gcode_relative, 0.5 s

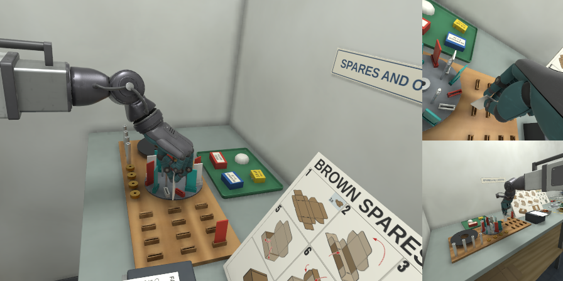R 680 -88 964, -3 1 -100, 84 -54 -3, 0, tips 15 40 121, 24 54 121, 6 54 122, -8 28 64, -17 31 56. Base. Camera 439 -605 1335, 49 76 -43, 86 -50 9

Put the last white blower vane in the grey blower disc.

G91 G1 X8.2 Y44.4 Z-0.8 A-0.2 B-0.5 C19.0 S0.0
